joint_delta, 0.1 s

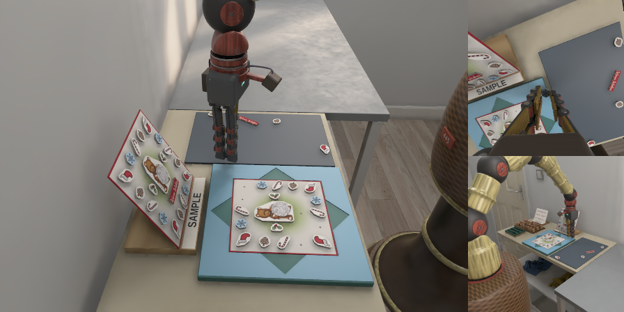R joints -12 40 28 68 0 44 27, 709 142 60, 0 0 -100, -26 -97 0, 19. Torso joints 250. Camera 655 710 495, 6 -78 -63, -100 -8 0

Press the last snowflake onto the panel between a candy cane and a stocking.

R459469516534506480534495
